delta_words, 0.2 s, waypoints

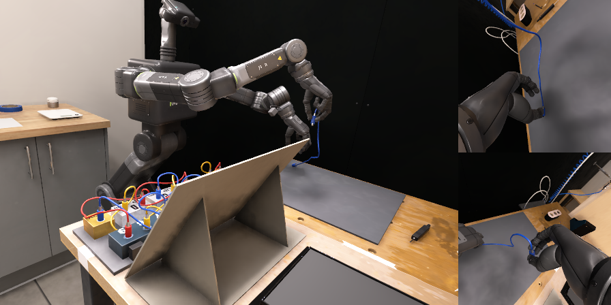R 297 153 910, 2 99 13, 98 0 -17, 7, tips 15 35 124, 24 58 125, 5 56 125, -10 43 56, -22 42 51. L 302 320 1088, 5 98 19, -88 -5 48, 34, tips 15 -22 125, 24 -71 125, 7 -71 125, -10 -40 66, -22 -39 59. Base. Camera 1292, 3 32 95, 100 -8 0

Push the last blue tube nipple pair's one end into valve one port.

R left 2 up 25 away 2 tipaway 1 close 7t501512496i499495498m500494497r500499500l501500500 L left 1 up 3 near 3 ccw 10 tipright 1 close 1t500500500i500501500m500501500r500500499l500500500 B500500500
